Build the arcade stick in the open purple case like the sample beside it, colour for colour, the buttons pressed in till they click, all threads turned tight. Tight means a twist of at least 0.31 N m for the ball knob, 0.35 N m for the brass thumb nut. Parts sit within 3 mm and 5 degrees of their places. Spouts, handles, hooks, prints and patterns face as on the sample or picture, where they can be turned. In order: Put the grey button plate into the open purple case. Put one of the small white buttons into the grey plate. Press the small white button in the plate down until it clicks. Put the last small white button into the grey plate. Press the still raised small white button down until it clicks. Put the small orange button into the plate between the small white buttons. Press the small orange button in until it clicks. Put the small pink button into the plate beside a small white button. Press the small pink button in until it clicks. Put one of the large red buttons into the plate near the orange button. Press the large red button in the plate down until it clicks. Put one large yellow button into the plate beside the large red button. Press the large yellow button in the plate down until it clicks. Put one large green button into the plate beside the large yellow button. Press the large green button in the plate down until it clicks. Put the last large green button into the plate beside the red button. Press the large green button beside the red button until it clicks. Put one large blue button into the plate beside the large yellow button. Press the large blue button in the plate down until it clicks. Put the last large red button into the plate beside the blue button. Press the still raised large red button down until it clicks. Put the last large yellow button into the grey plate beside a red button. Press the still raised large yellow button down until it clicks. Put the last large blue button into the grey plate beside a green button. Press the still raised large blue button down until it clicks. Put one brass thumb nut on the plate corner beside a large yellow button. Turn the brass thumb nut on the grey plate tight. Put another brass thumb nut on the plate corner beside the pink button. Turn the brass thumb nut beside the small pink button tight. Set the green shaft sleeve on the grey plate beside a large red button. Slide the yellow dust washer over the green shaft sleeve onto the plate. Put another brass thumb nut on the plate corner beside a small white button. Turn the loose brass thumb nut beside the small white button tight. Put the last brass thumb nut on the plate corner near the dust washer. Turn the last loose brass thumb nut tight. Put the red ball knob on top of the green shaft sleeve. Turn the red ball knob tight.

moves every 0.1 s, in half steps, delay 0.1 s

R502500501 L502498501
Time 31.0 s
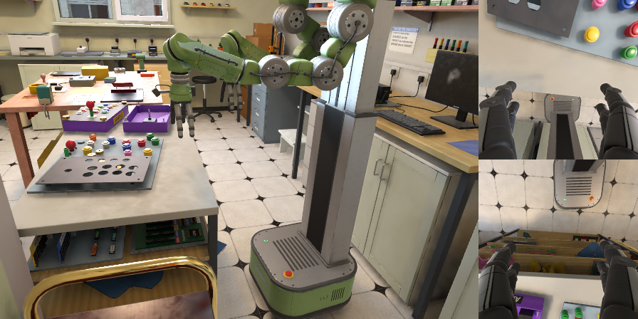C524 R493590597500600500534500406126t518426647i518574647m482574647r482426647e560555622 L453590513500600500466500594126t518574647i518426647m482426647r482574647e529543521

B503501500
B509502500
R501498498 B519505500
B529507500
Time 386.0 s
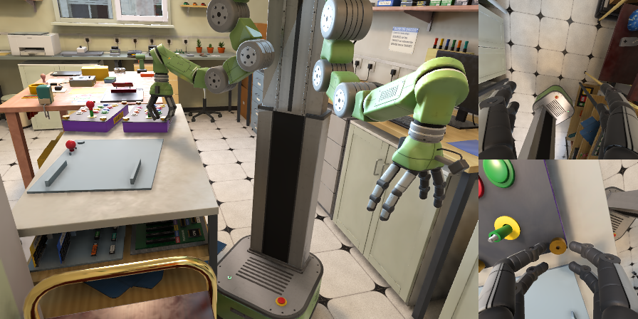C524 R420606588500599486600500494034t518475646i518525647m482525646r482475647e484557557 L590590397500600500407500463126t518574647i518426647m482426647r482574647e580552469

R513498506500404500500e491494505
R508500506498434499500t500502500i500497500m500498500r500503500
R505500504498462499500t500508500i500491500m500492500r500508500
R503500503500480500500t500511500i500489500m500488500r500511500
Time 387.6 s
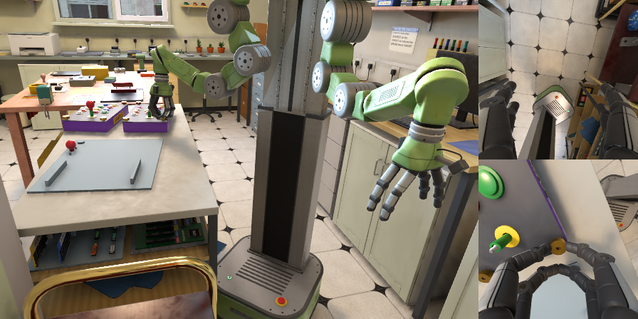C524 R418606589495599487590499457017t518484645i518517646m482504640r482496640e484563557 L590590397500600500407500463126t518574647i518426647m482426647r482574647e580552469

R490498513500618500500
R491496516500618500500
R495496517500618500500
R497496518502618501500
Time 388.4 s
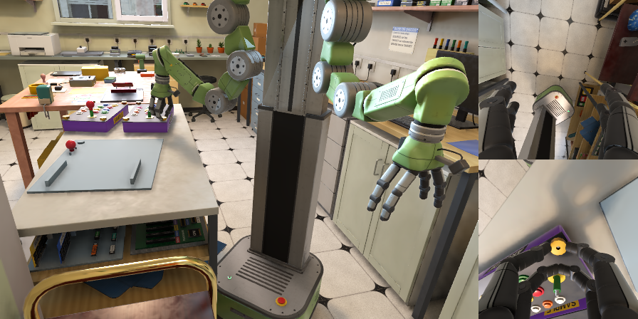C524 R416606595488599507447499415017t518484645i518517646m482504640r482496640e484577556 L590590397500600500407500463126t518574647i518426647m482426647r482574647e580552469

R512498512501618498500
R513498510500618500500
R515498506500618500500
R515498504500618500500
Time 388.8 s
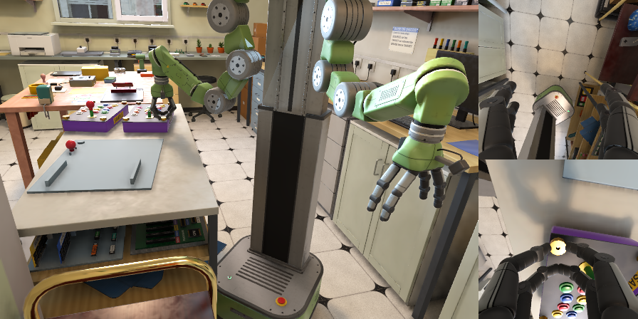C524 R419606597497599513402499483017t518484645i518517646m482504640r482496640e483576556 L590590397500600500407500463126t518574647i518426647m482426647r482574647e580552469

R515498500500620500500
R514498497498620499500
R513498495498614499500t501533480i500453467m500467475r500533475
R511496496501592498500t500512495i500481492m500487493r500513493
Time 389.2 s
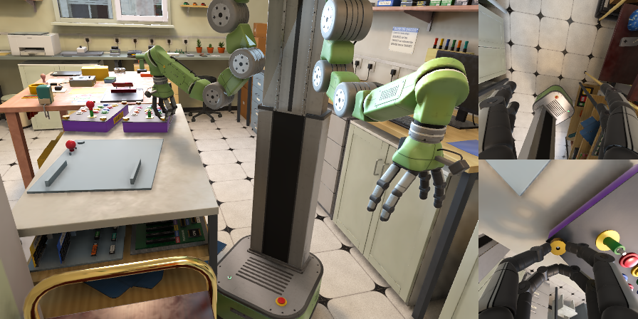C524 R422606596508599511421500562017t518484645i518517646m482504640r482496640e482572557 L590590397500600500407500463126t518574647i518426647m482426647r482574647e580552469

R506498496501566498500t500499500i500500501m500500501r500501500
R503498499500540500500t499499500i500501500m500501500r500499500
R504498500497522501500t500499500i500502500m500501500
Rt500500499i500502499m500501499r500499499
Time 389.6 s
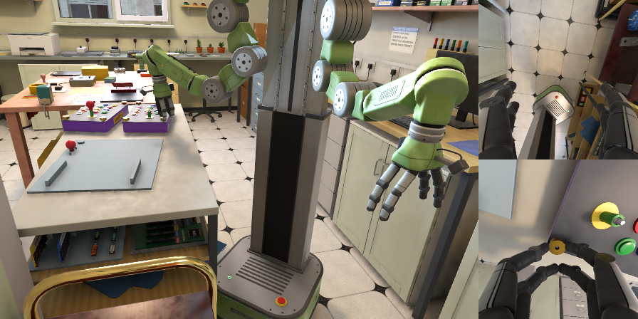C524 R423606595512599507454499589023t518480646i518518646m482507642r482493642e481566557 L590590397500600500407500463126t518574647i518426647m482426647r482574647e580552469

R502500501500502500500t500496500i500505500m500507501r500493501
Rt500494500i500506500m500512503r500488503
Rt500494501m500514504r500486504
Rt501498501m500511504r500489504
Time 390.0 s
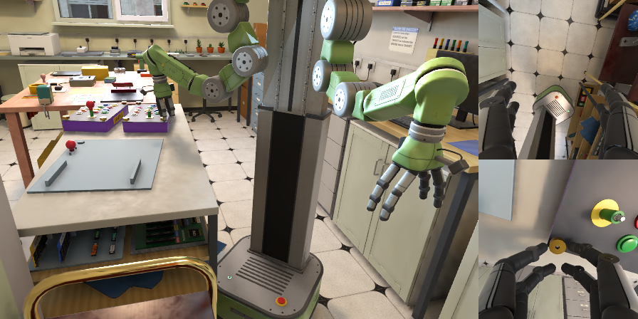C524 R424606594512599507456500590032t518475646i518523646m482515643r482486643e481566557 L590590397500600500407500463126t518574647i518426647m482426647r482574647e580552469

Rm500507503r500492503
Rm500504501
R501502503t500501500
Rm500502500
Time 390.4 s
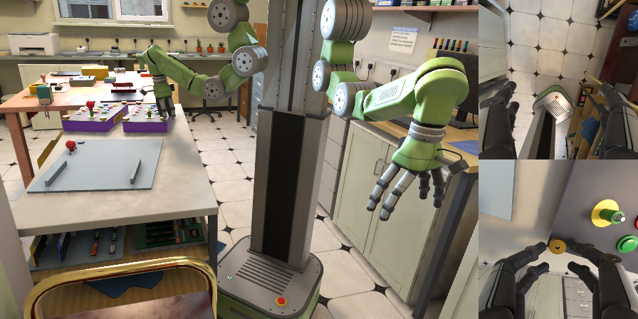C524 R424606594512599507456500590035t519475646i518525646m482523646r482476647e482566557 L590590397500600500407500463126t518574647i518426647m482426647r482574647e580552469

Rr500499500
R502498501
hold
R501500503500488500500
R499500506500466500500e506490496 Le500502500
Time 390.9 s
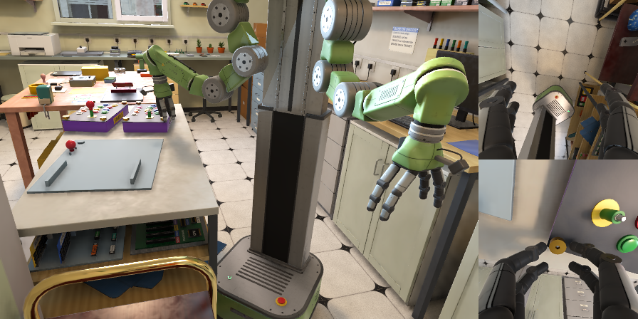C524 R424606594512599507456500590034t519475646i518525646m482525646r482475647e482566557 L590590397500600500407500463126t518574647i518426647m482426647r482574647e580552469

R496500509500434500500
R492500509500404500500
R489502511500384500500
R485498509500376500500
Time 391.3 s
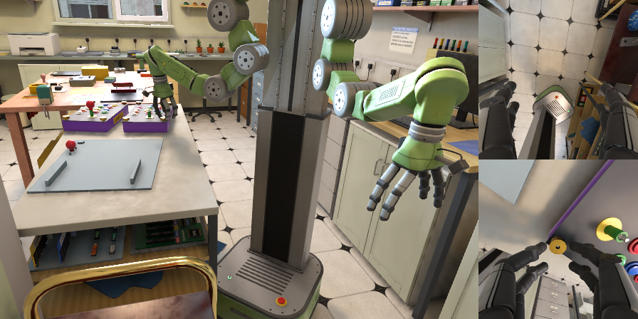C524 R423606596509599511422500563034t519475646i518525646m482525646r482475647e483565556 L590590397500600500407500463126t518574647i518426647m482426647r482574647e580552469

R484498506500376500500
R484498502500376500500
R486500498500376500500
R485500494500374500500
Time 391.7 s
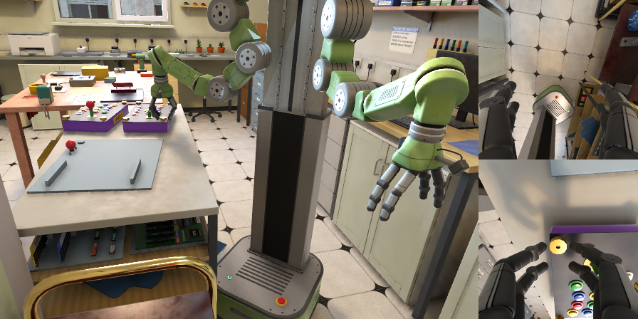C524 R419606597497599514402500480034t519475646i518525646m482525646r482475647e487565555 L590590397500600500407500463126t518574647i518426647m482426647r482574647e580552469

R489500491500374500500
R492500488500376500500
R495500487500376500500
R497498488500376500500
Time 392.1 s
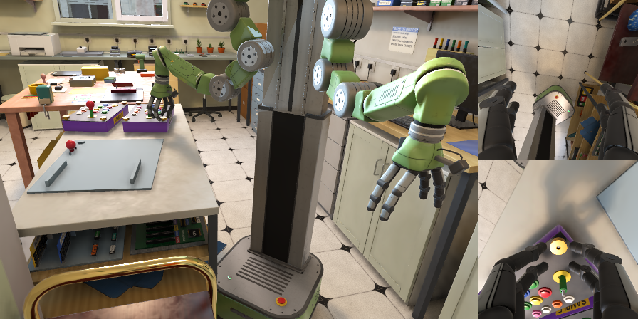C524 R416606594488599506454500411034t519475646i518525646m482525646r482475647e489563554 L590590397500600500407500463126t518574647i518426647m482426647r482574647e580552469

R500500485500376500500
R504500485500376500500
R507500488500376500500e488490508
R511498489500374500500e485498511
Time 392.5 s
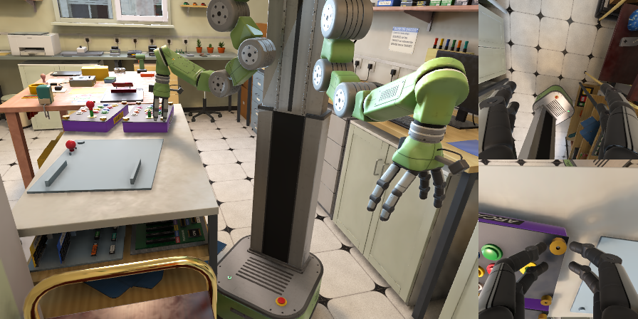C524 R416606590488599493549500413034t519475646i518525646m482525646r482475647e487559555 L590590397500600500407500463126t518574647i518426647m482426647r482574647e580552469

R512498492500376500500e485494511 Le500502500
R515498496500374500500
R516500498500374500500e485490509
R519500502500374500500e486500507
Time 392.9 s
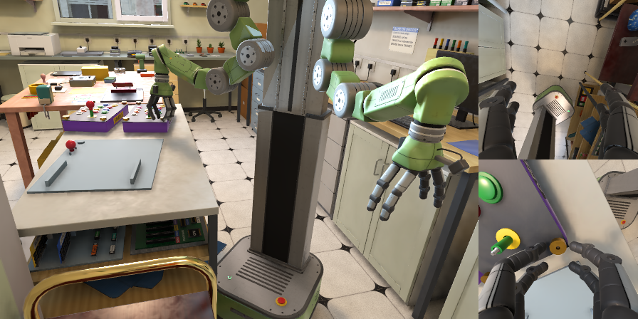C524 R419606588498599487599500483034t519475646i518525646m482525646r482475647e484557557 L590590397500600500407500463126t518574647i518426647m482426647r482574647e580552469

R514500504500392500500e489500506
R509498504500420500500e492496503
R507500503500450500500t500505500i500495500m500495500r500506500e495500502
R505500504500472500500t500511500i500490500m500489500r500512500
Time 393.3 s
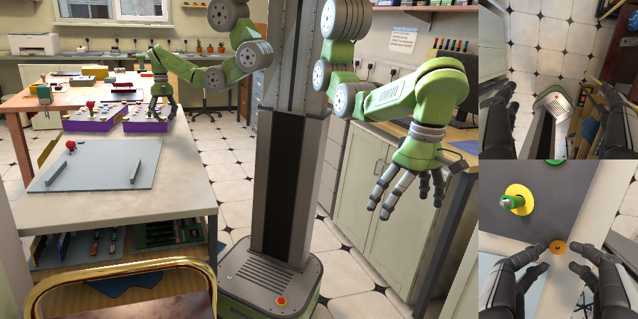C524 R422606589506599488589500545034t519475646i518525646m482525646r482475647e483557557 L590590397500600500407500463126t518574647i518426647m482426647r482574647e580552469

R503500503500488500500t500511500i500489500m500489500
Rt500504498i500494498m500493498r500507497
Rt500518491i500475488m500476488r500525487
Rt500533479i500456469m500459470r500541469
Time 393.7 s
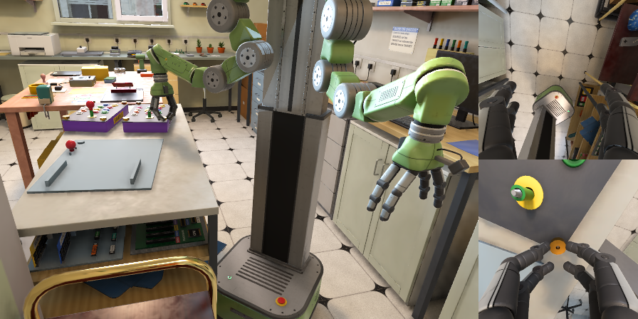C524 R422606589508599489583500556022t519481647i518519646m482514645r482487645e483557557 L590590397500600500407500463126t518574647i518426647m482426647r482574647e580552469

Rt500541471i500448457m500455460r500545460
R497498501500524500500t500541471i500449456m500460464r500539464
R492498499500568500500t500542471i500447455m500459464r500540465
R487496499500604500500e505520498
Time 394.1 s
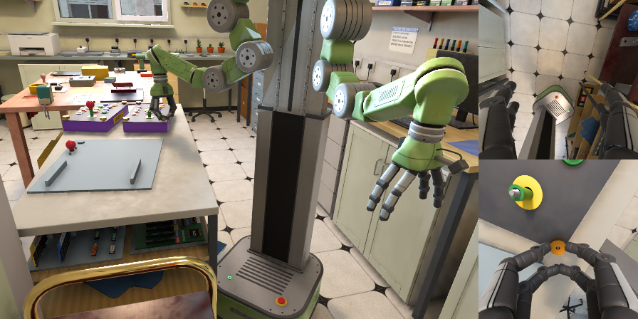C524 R422606589507599488586500552018t519484645i518517645m482505640r482497640e483557557 L590590397500600500407500463126t518574647i518426647m482426647r482574647e580552469

R487496501500618500500e509516495
R485498504500620500500
R486498507500618500500
R487496510500620500500
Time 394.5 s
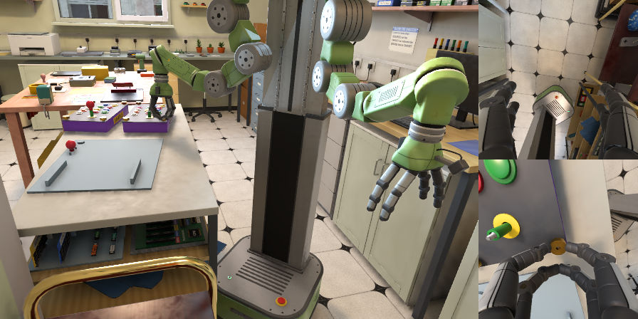C524 R419606588497599486597500477018t519484645i518517645m482505641r482497640e484562557 L590590397500600500407500463126t518574647i518426647m482426647r482574647e580553469

R488498512500618500500
R491498516500618500500
R495498517500618500500
R497498518500620500500
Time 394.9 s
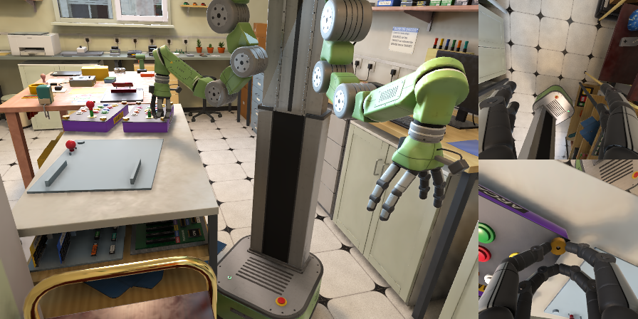C524 R416606590488599493548499412018t519484645i518517645m482505641r482497640e485570556 L590590397500600500407500463126t518574647i518426647m482426647r482574647e580553469

R500498520500620500500
R503498519500618500500
R506498518501618498500
R508498517501618498500e495502502
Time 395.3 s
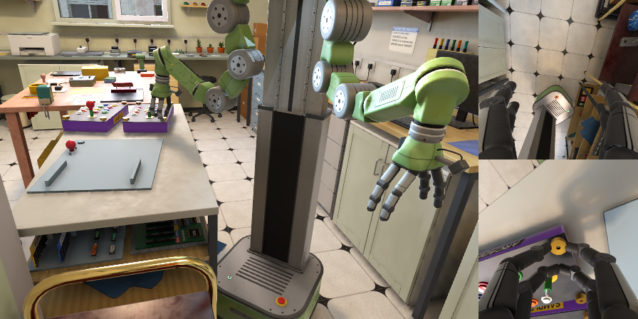C524 R416606594487599504466500406018t519484645i518517645m482505641r482497640e485576556 L590590397500600500407500463126t518574647i518426647m482426647r482574647e580553469

R512498514500618500500e495492502
R514498513500618500500
R516498509500618500500
R517498505500620500500
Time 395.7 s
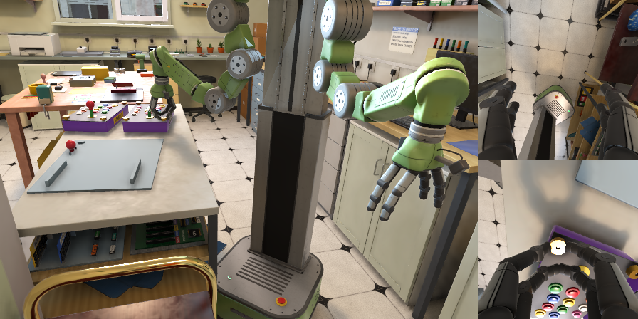C524 R418606596495599513407500462018t519484645i518517645m482505641r482497640e484576556 L590590397500600500407500463126t518574647i518426647m482426647r482574647e580552469

R516498503500620500500
R515498500498620499500
R515498496498620499500
R513498495500604500500t499524489i500467483m500475485r500524485
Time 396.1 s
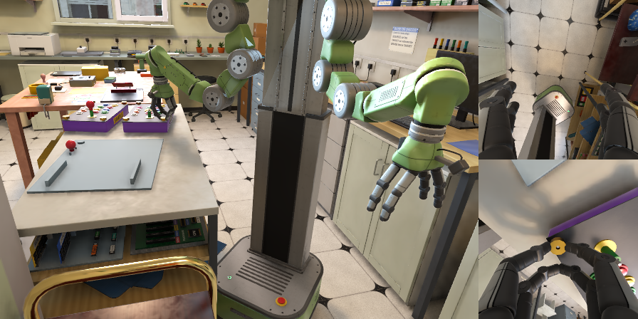C524 R422606596506599513410500544017t519483645i518517645m482505641r482497640e482573557 L590590397500600500407500463126t518574647i518426647m482426647r482574647e580552469

R508498497500578500500t500499500i500499500m500499500r500501500
R505498498500552500500i500500501m500501500r500499500
R504498500500530500500t500499500i500501500
R504500500500516500500t500500499i500502499m500501499r500499499
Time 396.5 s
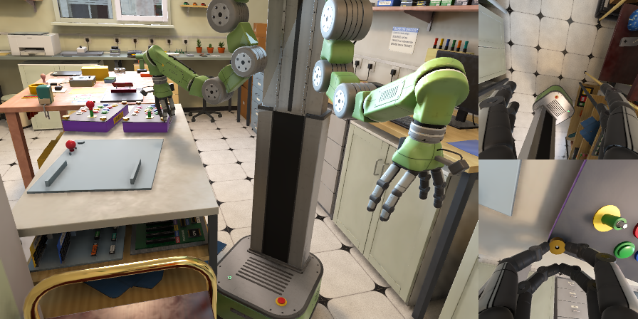C524 R424606595512599507450500586022t519480646i518518646m482507642r482495641e481567557 L590590397500600500407500463126t518574647i518426647m482426647r482574647e580552469

R502500501t500499499i500502499m500501499r500499499
Rt500496500i500506500m500510502r500489503
Rt500494501i500506501m500513504r500486505
Ri500504501m500513504r500485505
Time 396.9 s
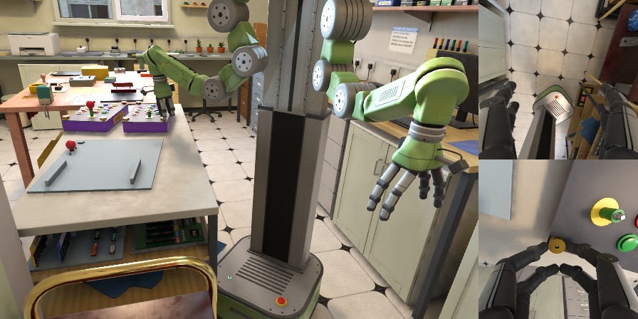C524 R424606595512599507456499590026t519478645i518520645m482510641r482492641e482566557 L590590397500600500407500463126t518574647i518426647m482426647r482574647e580552469

R501500503498486499500t499499501i500502501m500509503r500490503
R498500506498464499500m500505502r500494502e506488496 Le500502500
R496500509500434500500m500503501
R491500511499404502500
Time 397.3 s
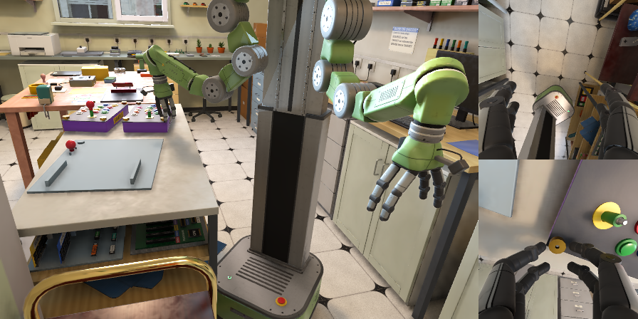C524 R424606595512599507446500584034t518474647i518525646m482523646r482477646e482565557 L590590397500600500407500463126t518574647i518426647m482426647r482574647e580553469

R487500510500384500500r500499500
R483498508500378500500m500501500r500499500
R485500504500378500500
R485500500499378502500
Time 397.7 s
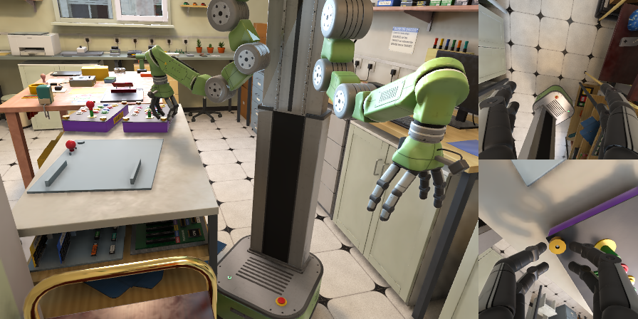C524 R421606597504599513403500524034t518475647i518525646m482524646r482476647e485565556 L590590397500600500407500463126t518574647i518426647m482426647r482574647e580553469

R486500496499378502500
R487500494500378500500
R488498493500378500500
R489500489500376500500
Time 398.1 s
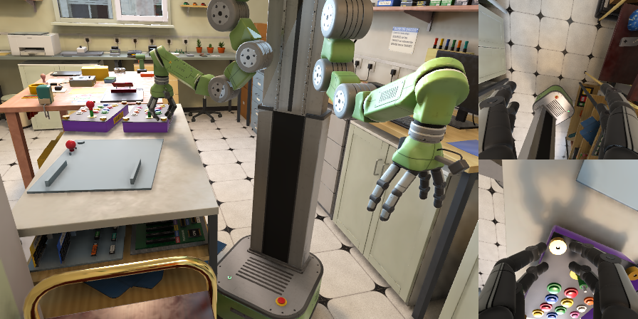C524 R417606596491599510426500433034t518475647i518525646m482525646r482475647e488564554 L590590397500600500407500463126t518574647i518426647m482426647r482574647e580553469

R493500486500376500500
R497500486500376500500
R502498486500378500500
R504500485500376500500
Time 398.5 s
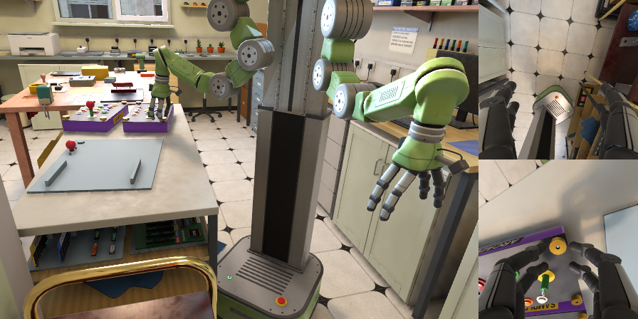C524 R415606593487599501493500400034t518475647i518525646m482525646r482475647e488561554 L590590397500600500407500463126t518574647i518426647m482426647r482574647e580553469

R507500488500376500500e491486505
R511500489499376502500e488492508 Le500502500
R512500492500378500500
R516500494500376500500e485494509
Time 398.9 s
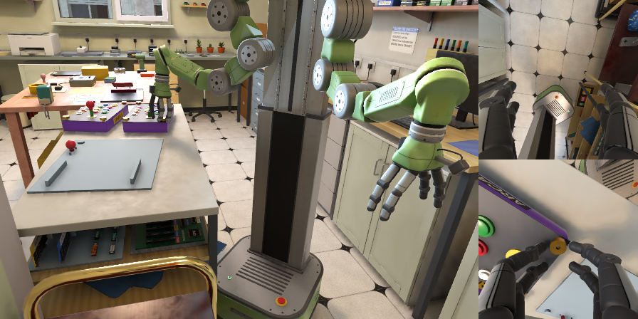C524 R417606589491599490572500431034t518475647i518525646m482525646r482475647e486558555 L590590397500600500407500463126t518574647i518426647m482426647r482574647e580553469

R517498496500376500500e485500509
R517500501500376500500e486498507
R514498504500392500500e489492506
R511500505500420500500e492494503
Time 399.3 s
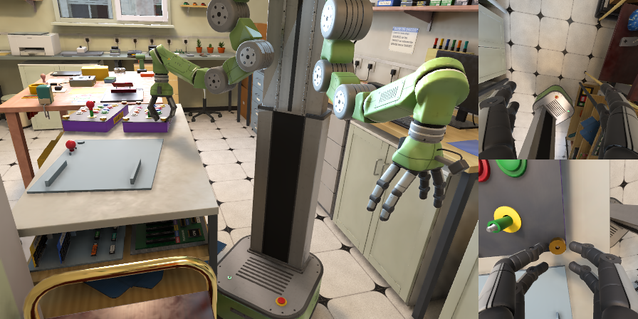C524 R420606588502599487599500511034t518475647i518525646m482525646r482475647e484557557 L590590397500600500407500463126t518574647i518426647m482426647r482574647e580553469

R507500505500450500500t500506500i500495500m500495500r500506500
R503500503500474500500t500512500i500489500m500489500r500512500
R501500503500488500500i500489500m500489500r500511500
Rt500511496i500484495m500484495r500517494
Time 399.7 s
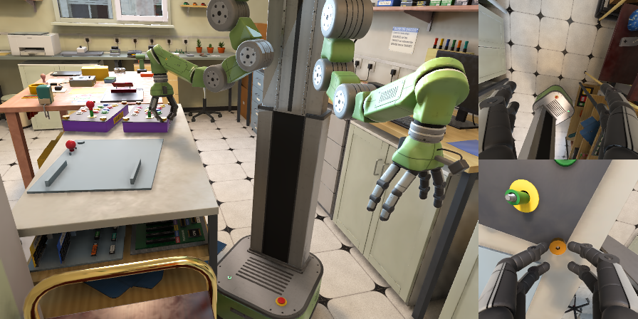C524 R422606589507599488586500550025t518480647i518521646m482521647r482480647e483556557 L590590397500600500407500463126t518574647i518426647m482426647r482574647e580553469

Rt500526485i500463478m500465479r500535478
Rt500538473i500449459m500455462r500545461
Rt500536476i500452464m500465472r500534472
R499498502500524500500t500541473i500447458m500461468r500538468
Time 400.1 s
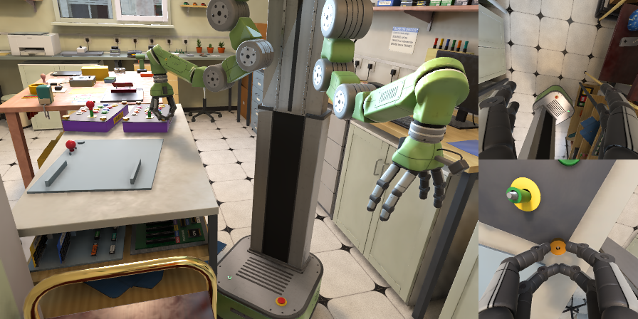C524 R422606589507599489585500552018t518483646i518517646m482505641r482496641e483556557 L590590397500600500407500463126t518574647i518426647m482426647r482574647e580553469

R494498499500568500500t501542471i500445453m500459465r500540465
R489498500500604500500t501542470i500445452m500458464r500541464
R487498501499618502500m500458463r500541463e508532497
R487498505499618502500
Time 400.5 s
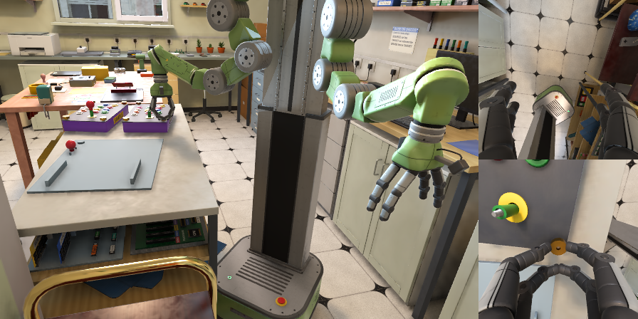C524 R420606588502599487599499514017t519484646i518517646m482505641r482496640e483559557 L590590397500600500407500463126t518574647i518426647m482426647r482574647e580553469

R488498508500618500500
R488498512500616500500
R490498513500618500500t499542471i500445453m500459464r500540464
R493498517500618500500
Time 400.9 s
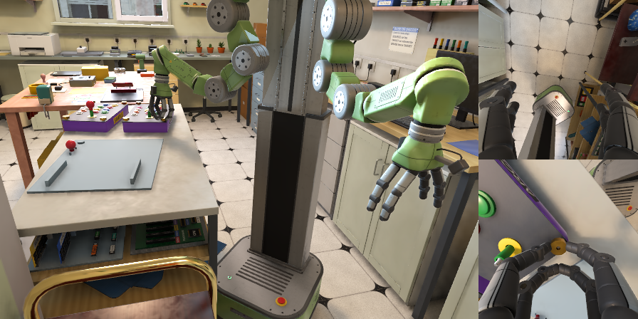C524 R417606589491599489577500436017t519484645i518518646m482505641r482496640e484567557 L590590397500600500407500463126t518574647i518426647m482426647r482574647e580553469

R495498517500618500500
R497498518500616500500
R501498518500616500500t501541471
R503498519500618500500
